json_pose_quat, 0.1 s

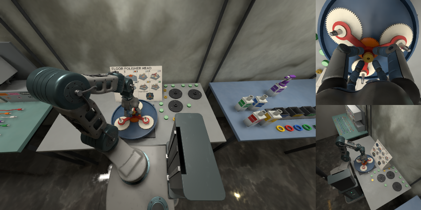R 116 -335 119, 0 0 -100, 87 -50 0, 41, tips 0 -30 157, 30 0 158, 0 30 158, -30 0 157. Base. Head -90 52. Camera -60 88 743, 0 -62 -79, -100 0 0
{"arm": {"position": [0.116, -0.335, 0.119], "rotation": [0.001, 0.865, 0.502, 0.001], "gripper": 0.041, "thumb": [0.000, -0.030, 0.157], "index": [0.030, 0.000, 0.158], "middle": [0.000, 0.030, 0.158], "ring": [-0.030, 0.000, 0.157]}, "base": [0.000, 0.000, 0.000], "head": [-1.569, 0.906]}

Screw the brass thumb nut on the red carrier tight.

{"arm": {"rotation": [0.001, 0.702, 0.712, 0.001], "gripper": 0.042, "index": [0.029, 0.000, 0.158], "middle": [0.000, 0.030, 0.157]}, "head": [-1.567, 0.906]}
